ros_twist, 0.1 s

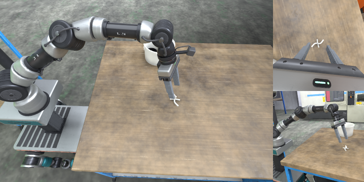R 754 26 1151, 34 -15 -93, -40 -91 0, 73. Camera 588 -346 1657, -2 57 -82, 100 4 0

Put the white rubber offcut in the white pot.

twist: {linear: {x: 0.037, y: -0.008, z: -0.114}, angular: {x: 0.00, y: 0.00, z: 0.00}}
gripper: {position: 0.037}
